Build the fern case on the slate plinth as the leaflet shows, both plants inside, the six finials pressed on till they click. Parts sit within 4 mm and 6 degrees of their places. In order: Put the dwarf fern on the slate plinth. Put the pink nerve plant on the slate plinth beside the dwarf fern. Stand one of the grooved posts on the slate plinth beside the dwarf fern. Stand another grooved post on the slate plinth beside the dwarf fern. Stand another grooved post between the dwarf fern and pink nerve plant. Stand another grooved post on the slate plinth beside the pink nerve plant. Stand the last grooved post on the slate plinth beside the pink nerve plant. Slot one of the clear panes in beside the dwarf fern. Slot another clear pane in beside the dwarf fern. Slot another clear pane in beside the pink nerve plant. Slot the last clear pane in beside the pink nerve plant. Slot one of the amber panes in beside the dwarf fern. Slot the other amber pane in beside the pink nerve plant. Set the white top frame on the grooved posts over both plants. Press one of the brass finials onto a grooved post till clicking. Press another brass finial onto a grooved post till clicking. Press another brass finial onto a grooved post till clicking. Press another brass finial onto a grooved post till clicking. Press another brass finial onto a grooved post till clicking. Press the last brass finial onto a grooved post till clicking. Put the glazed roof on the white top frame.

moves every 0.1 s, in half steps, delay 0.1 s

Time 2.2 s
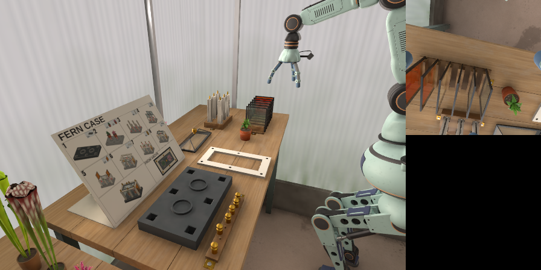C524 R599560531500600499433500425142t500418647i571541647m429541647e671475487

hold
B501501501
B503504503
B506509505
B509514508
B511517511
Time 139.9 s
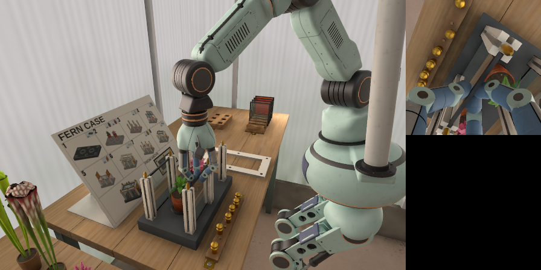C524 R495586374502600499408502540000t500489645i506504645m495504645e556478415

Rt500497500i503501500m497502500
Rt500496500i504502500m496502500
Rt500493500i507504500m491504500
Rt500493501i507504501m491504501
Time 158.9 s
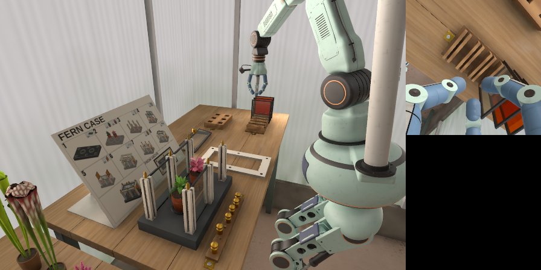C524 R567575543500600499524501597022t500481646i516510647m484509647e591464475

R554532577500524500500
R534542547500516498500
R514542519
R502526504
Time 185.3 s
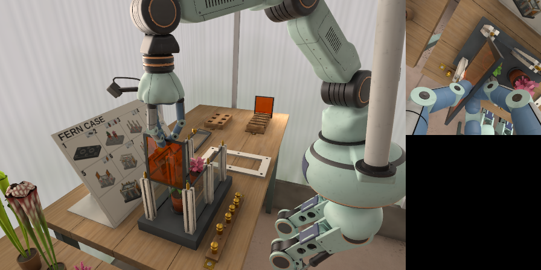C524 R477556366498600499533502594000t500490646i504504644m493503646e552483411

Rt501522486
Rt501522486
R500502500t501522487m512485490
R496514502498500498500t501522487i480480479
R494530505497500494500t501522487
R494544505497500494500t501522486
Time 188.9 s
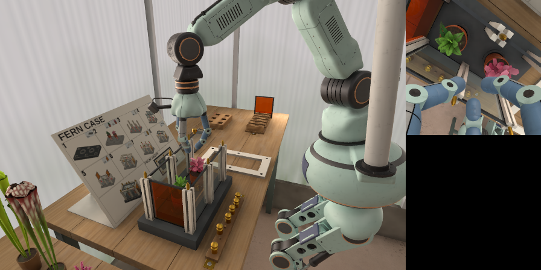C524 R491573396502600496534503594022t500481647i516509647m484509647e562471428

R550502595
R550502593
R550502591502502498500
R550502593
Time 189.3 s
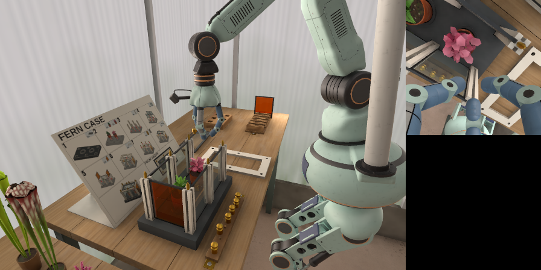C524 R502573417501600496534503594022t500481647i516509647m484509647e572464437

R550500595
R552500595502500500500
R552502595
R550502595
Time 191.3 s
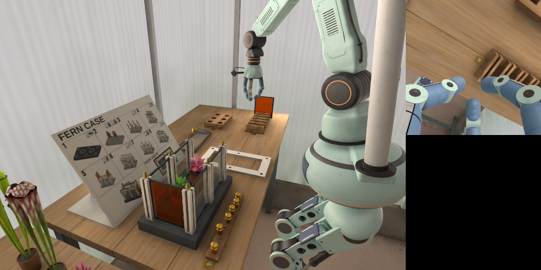C524 R557575520500600497538502592022t500481647i516509647m484509647e591459462

R550500595
R550502595
R552502597
R552502597502502498500
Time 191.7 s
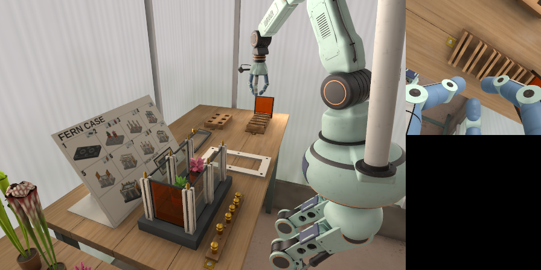C524 R567575541500600498539502592022t500481647i516509647m484509647e591464474

R550502595
R550502593
R550504593
R547518586502502500500
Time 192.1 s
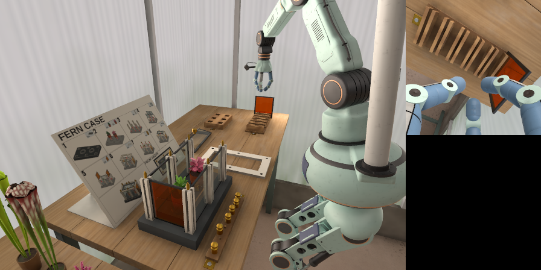C524 R578575562500600499540501592022t500481647i516509647m484509647e593471488

R542534576
R526542546
R510540519
R500524504
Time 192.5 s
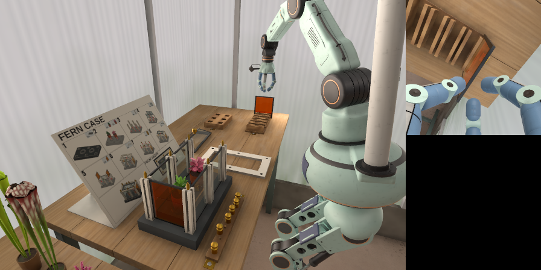C524 R586582578500600499540501591022t500481647i516509647m484509647e596480501

hold
hold
hold
R502514498
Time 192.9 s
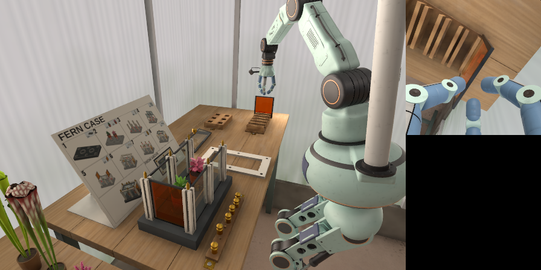C524 R586585578500600499540500591022t500481647i516509647m484509647e596482502

R502530498
R502536498
R500532498
R500518498
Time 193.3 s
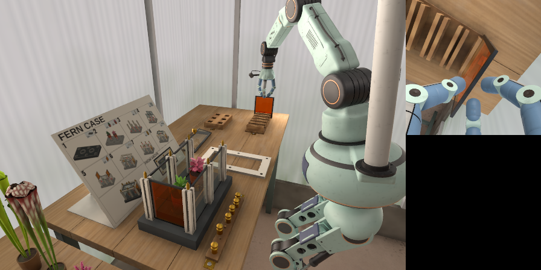C524 R587591578500600499540501591022t500481647i516509647m484509647e595484504

hold
hold
Rt500506500i495497500m504498500
hold
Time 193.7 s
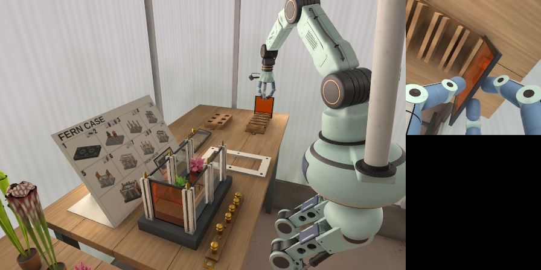C524 R587592578500600500540500591021t500481647i516509647m484509647e595484505

Rt500506500i495497500m504498500
Rt500506500i495497500m504497500
Rt500505500i495497500m504497500
Rt500502500i497498500m504497500
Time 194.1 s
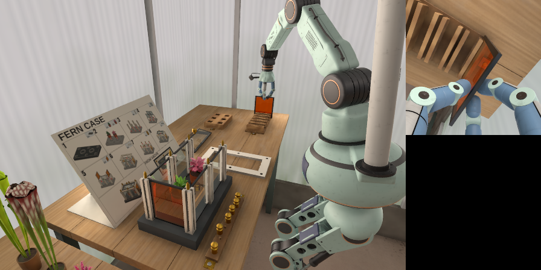C524 R587592578500600500540500591009t500489647i510506647m488507647e595484505

Rt500500499i500499499m505497499
Rm506496499
Rm506496499
Rt500506498i494496497m505497497
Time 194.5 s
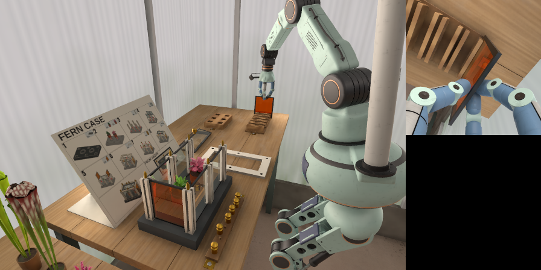C524 R587592578500600500540500591006t500487647i510506647m493505647e595484505

Rt500514493i484491490m513492490
Rt500521488i476486483m521487482
R500498500t500522486i476485481m523485480
R500488500
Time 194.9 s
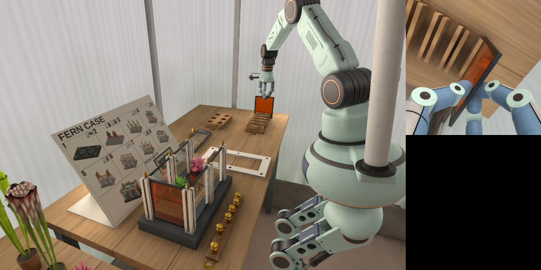C524 R587592578500600500540500591000t500490646i506504645m495504646e595484505

R500476500t500521487
R500462500
R500454500
R500458502
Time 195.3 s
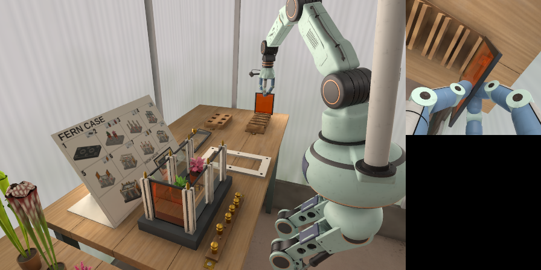C524 R587586578500600500540500591000t500490646i506504645m495504646e596482503

R500470500
R500484500
hold
hold
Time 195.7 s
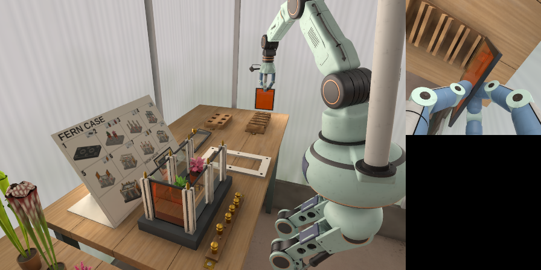C524 R587581578500600500540500591000t500490646i506504645m495504646e596480501

Rm523485481
R500496500
R498480498
R493464489
R479454464
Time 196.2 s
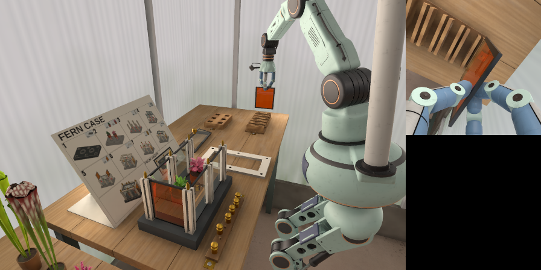C524 R586578578500600500540500591000t500490646i506504645m495504646e596479500

R465450437
R455460420t500520488
R449474411
R448482407498500502500
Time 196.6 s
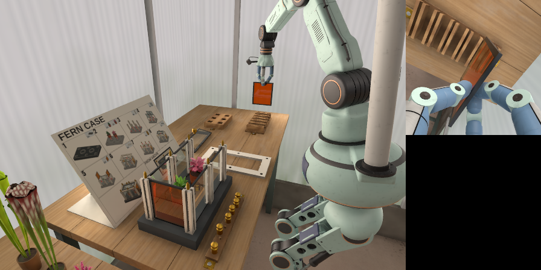C524 R579569563500600500540500592000t500490646i506504645m495504646e594470488

R446482405
R448482405
R448482407500500502500
R446482407
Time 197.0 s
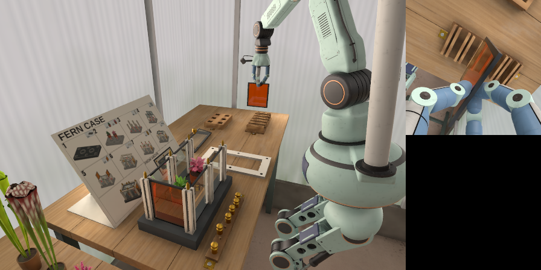C524 R567565542499600500540500591000t500490646i506504645m495504646e593462472

R448482409
R446482407498500502500
R446482407
R448482409
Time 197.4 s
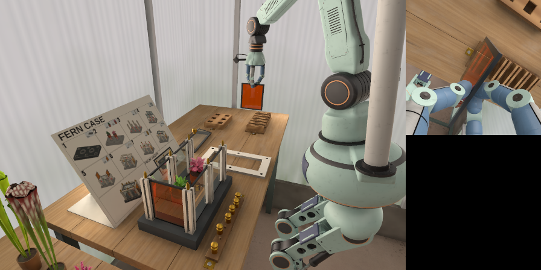C524 R556561522499600500540500591000t500490646i506504645m495504646e595457457

R448482407498500502500
R448482407
R446482407
R446482407498500502500
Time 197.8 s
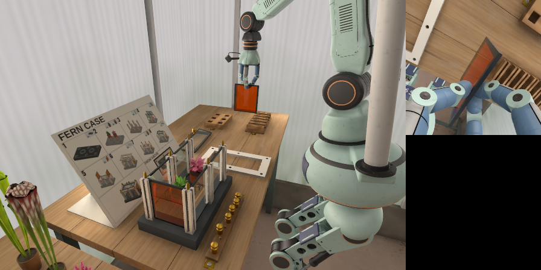C524 R545557501498600500540500591000t500490646i506504645m495504646e600455447

R448482407
R448482407498500502500
R446482409
R444482407498500504500
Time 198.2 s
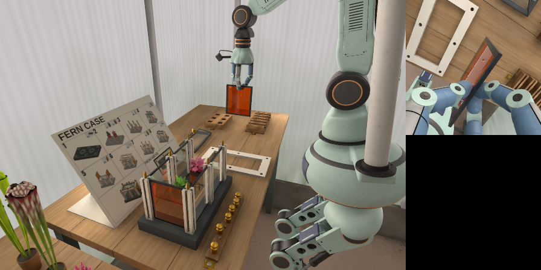C524 R534554481498600500540500591000t500490646i506504645m495504646e604454443

R446482407
R446482407
R444482407
R444482405
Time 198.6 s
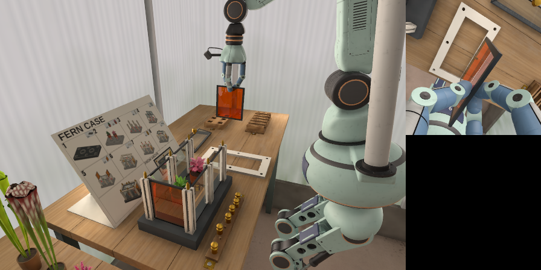C524 R523550460497600500540501592000t500490646i506504645m495504646e604454443

R446482407498500502500
R446482407
R446482407
R446482407498500502500
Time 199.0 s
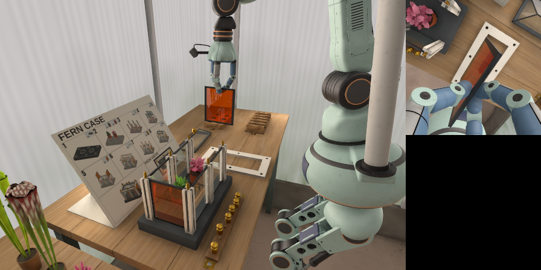C524 R512546439496600500540501592000t500490646i506504645m495504646e598455444

R447488411
R458514428
R474540454
R488544479
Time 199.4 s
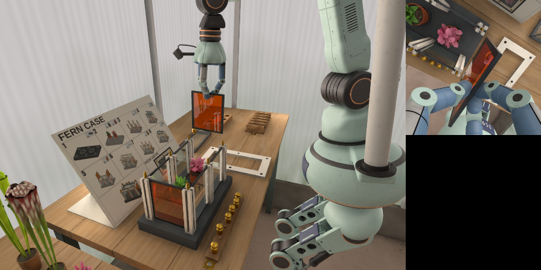C524 R502546422496600500540501592000t500490646i506504645m495504646e587457441

R496538496
R500524502
hold
R500500500
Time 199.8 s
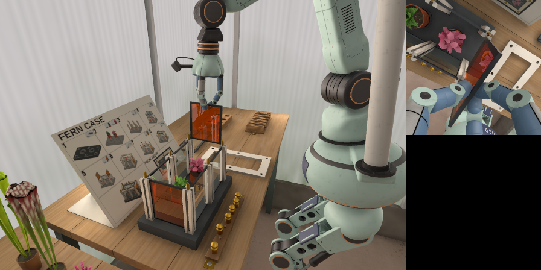C524 R501553420496600500540502591000t500490646i506504645m495504646e583459439

hold
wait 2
R498498502
hold
R498502500
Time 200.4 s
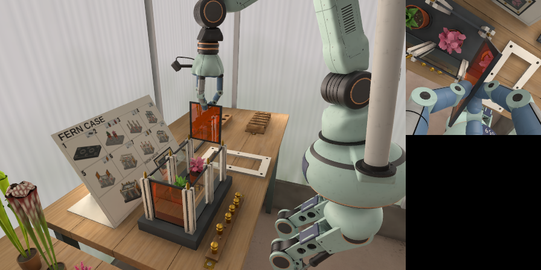C524 R501553421496600500540502591000t500490646i506504645m495504646e583459439

hold
R500504500
R502504498
R504504498
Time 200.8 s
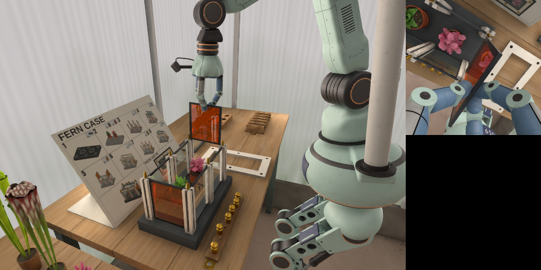C524 R501554420496600500540502591000t500490646i506504645m495504646e582459439

hold
R500504500
R500506500
R500508500
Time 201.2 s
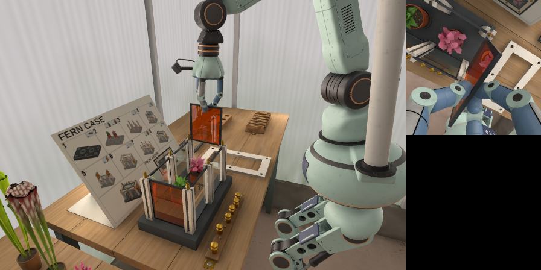C524 R501555420496600500540502591000t500490646i506504645m495504646e582459439

hold
hold
hold
R498514502498500500500
R496530504496500498500
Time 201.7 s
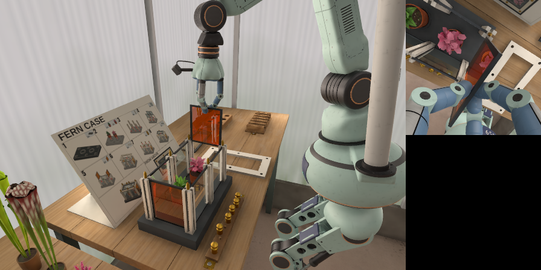C524 R501556420496600500540502591000t500490646i506504645m495504646e582459439

R496546504
R496556502498500498500
R498568502
R500578502
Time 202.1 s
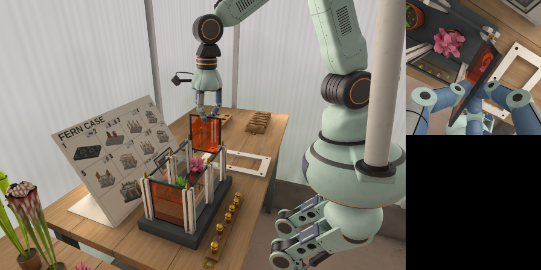C524 R501565421497600498540503591000t500490646i506504645m495504646e577461439

R502580500
R502572500
R500554500
R500534500t500516491i482489487m518489486
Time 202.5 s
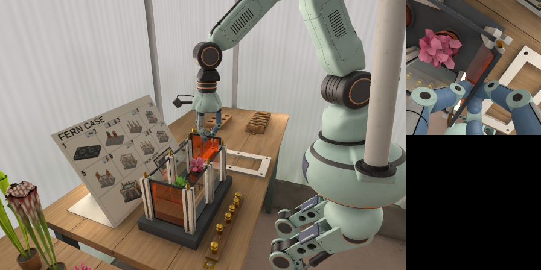C524 R501582421498600498540503591000t500490646i506504645m495504646e569465438

R500516500t500505497i494496496m506496496
R500504500t500499500i501500500m499500500
Rt500497500i503501500m497501500
Rt500496500i504502500m496502500
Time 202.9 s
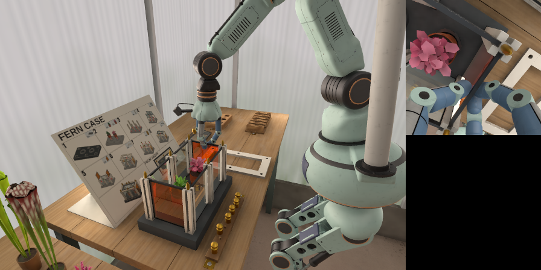C524 R501586421497600498540503591002t500489647i506505646m494505646e566467437

Rt500492499i508504500m492504500
Ri508504501m492504501
Rt500496500
Rt500500501i503501501
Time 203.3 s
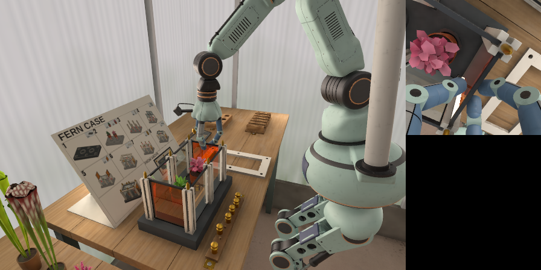C524 R501586421497600498540503591017t500481646i513508646m487508646e567467437

Rm498500500
hold
Rm499500500
hold
R500496500
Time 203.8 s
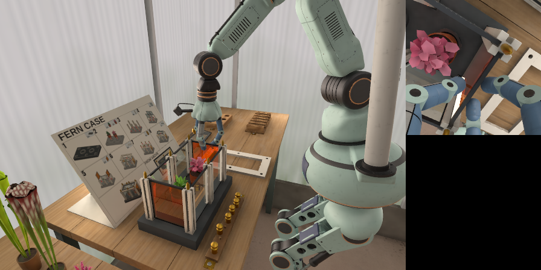C524 R501586421497600498540503591022t500481647i516509646m484509647e567467437

R500482500
R502468502
R513452515
R525450532500500498500t500494500i505503500m495503500
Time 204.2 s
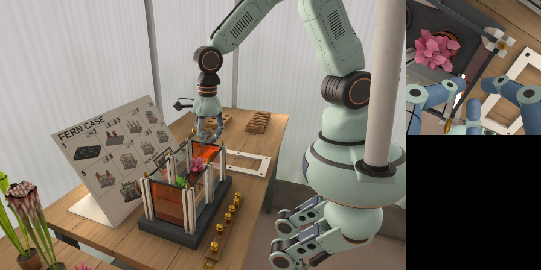C524 R501582422497600498540503591022t500481647i516509646m484509647e569466438

R540482552t500483500i515509500m485509500
R549526564502500498500m486508500
R552544571
R552546573502498498500
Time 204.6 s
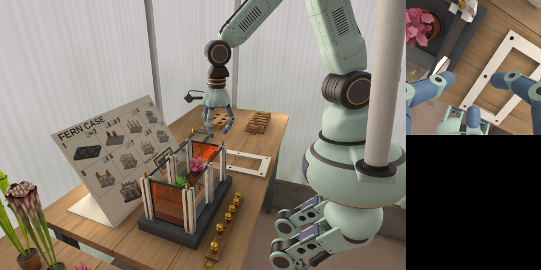C524 R510581434498600498540503591051t500466647i528517647m471516647e577462442

R554546573
R554546571502500498500i501500500
R554546571
R552544571502500496500
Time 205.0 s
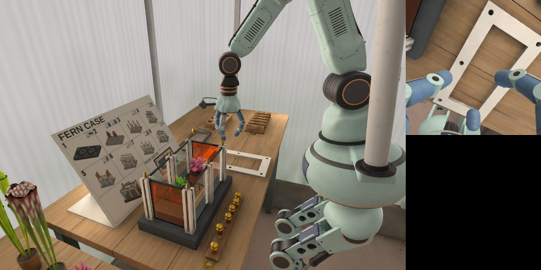C524 R522591450499600498540502592056t500464647i531518647m469518647e578461446

R552544569
R550548567
R545558560
R536566547502500498500
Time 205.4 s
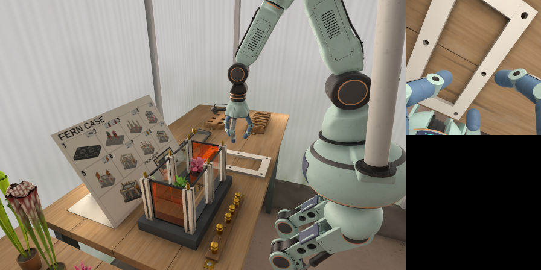C524 R533601465500600499540501592056t500464647i531518647m469518647e576463452

R520556526
R507540511
R502522502
hold
